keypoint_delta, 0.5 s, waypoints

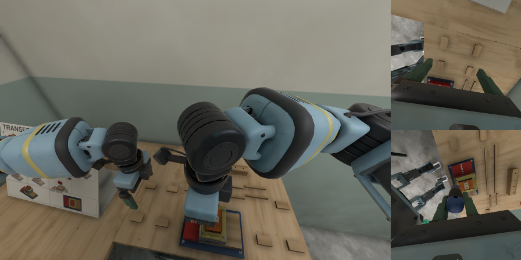R 17 324 134, 0 100 0, 19 0 98, 33. L -175 432 244, 0 100 0, 15 0 99, 106. Head 0 38. Camera 563, 0 62 79, 100 0 0

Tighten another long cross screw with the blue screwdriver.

R500502500498500536501500465 L500500500
